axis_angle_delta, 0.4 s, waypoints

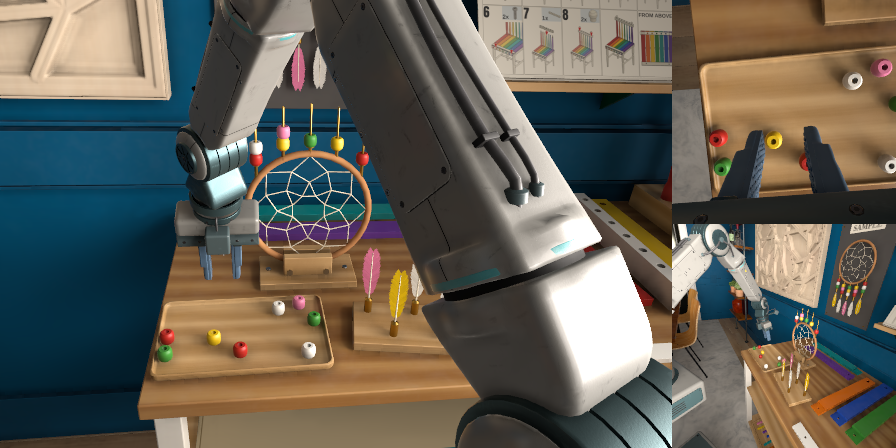R 634 -27 128, 22 -11 -97, -44 -90 0, 31. Base. Camera -22 242 590, 71 -52 -48, -56 -82 5

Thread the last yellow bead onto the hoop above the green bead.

position: -1.1 2.6 -7.4
base: 0.0 0.0 0.0
